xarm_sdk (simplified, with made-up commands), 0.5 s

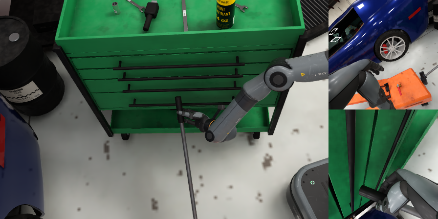R 637 -496 597, 82 -55 15, -17 -49 -85, 20, tips 15 20 124, 24 57 123, 6 58 123, -13 56 120. L 554 244 922, 0 0 -100, -100 0 0, 96, tips 17 13 122, 29 -106 123, 6 -107 125, -18 -107 121. Camera 753 206 1907, -3 -49 -87, -95 28 -12
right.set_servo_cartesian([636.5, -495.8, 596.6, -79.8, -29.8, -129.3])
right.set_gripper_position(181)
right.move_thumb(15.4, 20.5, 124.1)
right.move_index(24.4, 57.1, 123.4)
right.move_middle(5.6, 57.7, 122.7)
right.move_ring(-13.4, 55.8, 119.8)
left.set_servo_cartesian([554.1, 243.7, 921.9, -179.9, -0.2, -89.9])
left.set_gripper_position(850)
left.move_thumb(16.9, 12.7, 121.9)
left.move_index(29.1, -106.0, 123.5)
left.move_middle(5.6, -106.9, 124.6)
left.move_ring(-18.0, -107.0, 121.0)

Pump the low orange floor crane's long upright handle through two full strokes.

right.set_servo_cartesian([630.2, -515.4, 562.0, -83.0, -27.9, -128.1])
right.set_gripper_position(47)
right.move_thumb(20.2, 57.8, 111.7)
right.move_index(23.5, 44.7, 117.7)
right.move_middle(5.6, 54.6, 121.1)
right.move_ring(-13.5, 54.7, 119.4)
left.set_servo_cartesian([556.1, 241.2, 921.4, -180.1, 0.0, -89.9])
